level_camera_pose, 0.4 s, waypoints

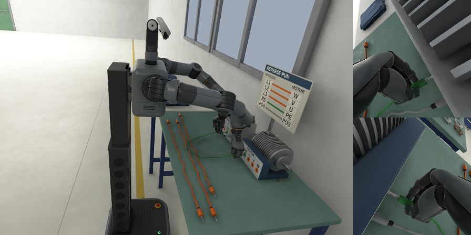R 425 731 1066, -2 98 21, 10 22 -97, 8, tips 16 34 123, 25 60 125, 6 58 124, -14 42 56. L 373 730 1342, 5 98 -20, 26 -21 -94, 8, tips 16 -33 124, 25 -59 125, 6 -57 124, -14 -42 57. Base. Camera 784, 4 43 90, 100 -9 0
R606683516498598521510522403008t500500500i500500500m500500500r500500500 L593682586505598480526479406008t500500500i500500500m500500500r500500500 B500500500

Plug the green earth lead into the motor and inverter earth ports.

R611683517498598522510522403000t503521492i499488496m500490495 L598683587506598480526479406000t503474490i499512495m500511494
